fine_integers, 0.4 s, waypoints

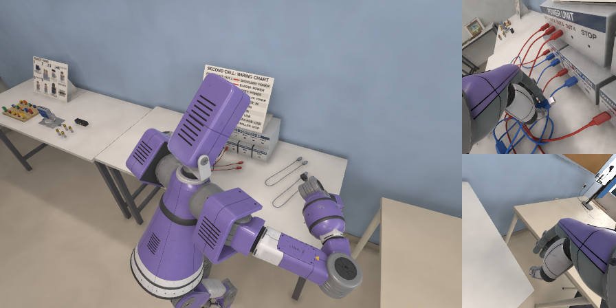R 467 -307 192, 7 6 -100, 78 -62 2, 25, tips 15 27 124, 24 67 125, 7 66 125, -10 41 66. L 450 411 77, 9 5 -99, 32 -95 -2, 10, tips 15 -35 124, 23 -60 125, 6 -59 125, -10 -43 56. Base. Camera -219 -502 1113, 48 54 -69, 72 -69 -3
46669,-30665,19195,-28060,-13566,-1419,2505,1493,2658,12423,2351,6683,12548,656,6643,12503,-993,4051,6576,45019,41101,7651,-30618,-5095,-1573,971,1503,-3474,12377,2292,-5968,12495,596,-5924,12465,-995,-4270,5585,0,0,0

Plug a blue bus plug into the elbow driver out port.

46634,-30698,19232,-28059,-13565,-1424,2569,1510,2609,12424,2357,6627,12550,658,6637,12505,-991,4051,6585,45135,41237,7331,-30570,-5197,-1616,0,1503,-5274,11677,2155,-4986,12129,618,-5119,12132,-992,-4273,5578,27,-4,-11
